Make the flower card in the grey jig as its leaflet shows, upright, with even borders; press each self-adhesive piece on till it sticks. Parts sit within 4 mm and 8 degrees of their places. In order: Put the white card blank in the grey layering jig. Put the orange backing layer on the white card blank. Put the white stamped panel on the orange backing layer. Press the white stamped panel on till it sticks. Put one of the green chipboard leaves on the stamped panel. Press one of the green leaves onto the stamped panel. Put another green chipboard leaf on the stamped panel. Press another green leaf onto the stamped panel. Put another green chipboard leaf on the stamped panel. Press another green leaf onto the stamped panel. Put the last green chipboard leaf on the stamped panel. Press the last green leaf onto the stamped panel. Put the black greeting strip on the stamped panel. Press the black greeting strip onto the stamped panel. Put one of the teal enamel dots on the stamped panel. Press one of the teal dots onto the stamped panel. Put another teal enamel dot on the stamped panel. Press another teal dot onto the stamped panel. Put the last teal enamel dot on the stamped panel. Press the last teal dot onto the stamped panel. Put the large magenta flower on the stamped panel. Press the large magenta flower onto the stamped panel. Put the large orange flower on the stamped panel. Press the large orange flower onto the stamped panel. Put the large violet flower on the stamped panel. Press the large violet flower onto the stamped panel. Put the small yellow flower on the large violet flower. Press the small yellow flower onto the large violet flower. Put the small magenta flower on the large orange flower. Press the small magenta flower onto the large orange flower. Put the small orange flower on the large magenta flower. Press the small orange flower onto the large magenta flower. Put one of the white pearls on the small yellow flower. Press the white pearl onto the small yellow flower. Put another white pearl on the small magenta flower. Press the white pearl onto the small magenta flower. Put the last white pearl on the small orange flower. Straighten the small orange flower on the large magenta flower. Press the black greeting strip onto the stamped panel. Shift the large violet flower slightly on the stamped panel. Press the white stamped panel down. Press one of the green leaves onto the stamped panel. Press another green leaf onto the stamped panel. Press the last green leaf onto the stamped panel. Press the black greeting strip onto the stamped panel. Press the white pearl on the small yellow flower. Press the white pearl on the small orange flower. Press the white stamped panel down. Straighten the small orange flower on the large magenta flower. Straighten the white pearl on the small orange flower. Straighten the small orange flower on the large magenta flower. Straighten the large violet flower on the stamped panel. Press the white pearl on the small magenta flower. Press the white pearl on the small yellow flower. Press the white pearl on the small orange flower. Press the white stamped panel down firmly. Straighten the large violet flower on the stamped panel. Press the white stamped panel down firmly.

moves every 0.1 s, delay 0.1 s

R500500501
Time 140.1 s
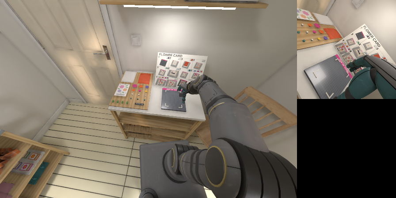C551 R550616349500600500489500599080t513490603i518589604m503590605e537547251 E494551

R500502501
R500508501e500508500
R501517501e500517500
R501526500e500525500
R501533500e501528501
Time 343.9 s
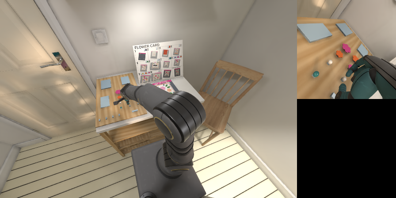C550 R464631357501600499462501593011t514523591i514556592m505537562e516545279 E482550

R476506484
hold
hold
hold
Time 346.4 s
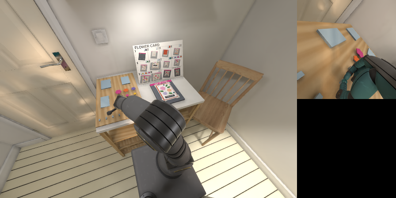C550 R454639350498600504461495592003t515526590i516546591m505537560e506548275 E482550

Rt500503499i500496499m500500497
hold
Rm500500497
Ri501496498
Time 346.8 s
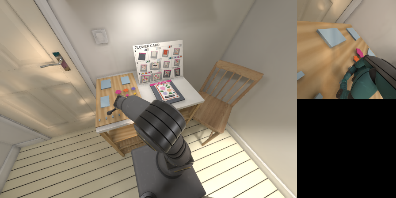C550 R454639350498600504461495592002t515526590i516545592m506537557e506548275 E482550

hold
hold
R500498501
R500496501
hold
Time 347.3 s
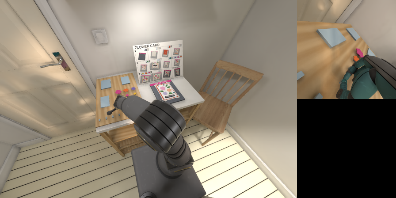C550 R454639350498600504461495592002t515526590i516545592m506537555e506548275 E482550

hold
hold
hold
R501496500
R501492500
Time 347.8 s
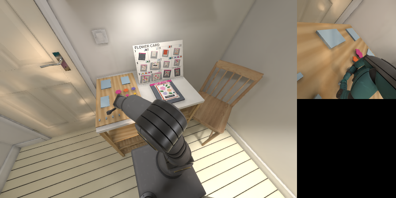C550 R453638350499600504461495592002t515526590i516545592m506537555e507548275 E482550

R502490501
R504490503
R510492508500499500500
R516495514500497500500
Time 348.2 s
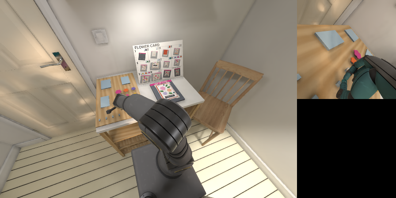C550 R454636351498600504461495592002t515526590i516545592m506537555e509547275 E482550

R526498522499494500500
R535500528499490500500
R540500531500488500500
R540498532501487500500
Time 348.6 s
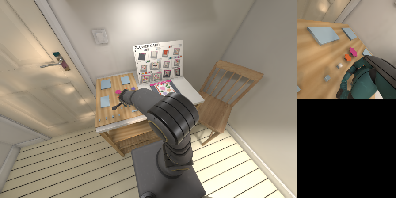C550 R460635356499600503456497590002t515526590i516545592m506537555e514546279 E482550

R540498533501487500500
R543498535501486500500
R545498537501485501500
R547498539501484501500
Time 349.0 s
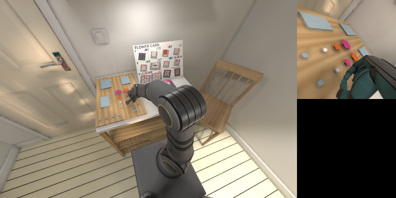C550 R473635366499600503444497583002t515527590i516545592m506537555e519546286 E482550

R548498540501484501500e502508529
R549499541501484501500
R549499540501484501500
R549499540501484501500
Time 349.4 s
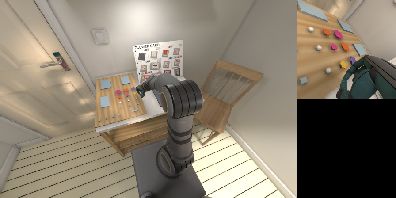C550 R487635378497600503431496572002t515527590i516545592m506537555e521548294 E482550

R549500539501484500500
R549500539500484500500
R549500538500484500500
R548500538500485500500
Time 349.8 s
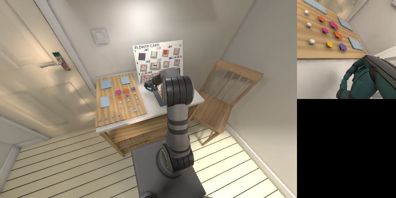C550 R502635390496600503419496559002t515527590i516545592m506537555e522554306 E482550

R544500534500487500500
R536501527500491500500
R526503519
R515507511
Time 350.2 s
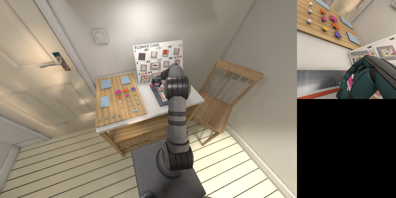C550 R518636398496600502411496546002t515527590i516545592m506537555e529564316 E482550

R507509506
R503507502
R501504501
hold
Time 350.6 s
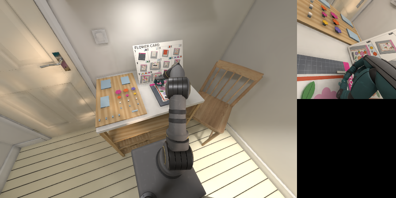C550 R522638401496600502411496545002t515527590i516545592m506537555e531567320 E482550

hold
hold
R500502499
R501504499
R501505499
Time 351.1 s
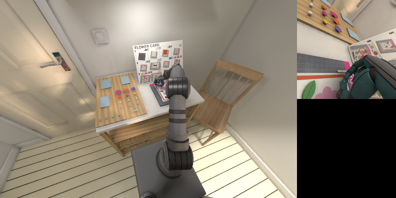C550 R522639401496600502411496545002t515527590i516545592m506537555e531568320 E482550

R501505500t501502499i500497498m500500499
Rt500501500i500499500
Rt500499500i500501500m500500501
Ri500501500m500500501
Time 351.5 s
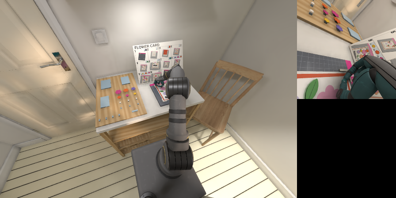C550 R522640401496600502411496545002t515526590i516545592m506537554e531568320 E482550

Rt500498500i500502500
Rt500497500i500503500
Rt499494501i499508500m500500501
R500500500t499493500i499510500m500500504
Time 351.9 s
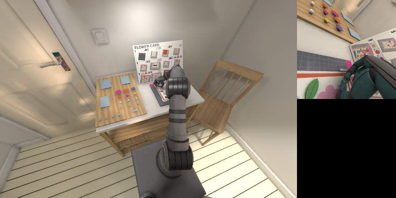C550 R522640401496600502411496545005t515524590i516547592m506537555e531568320 E482550

Ri499507500m500500505
Rt499496500m500500505
R500499500
R500494500m500500502
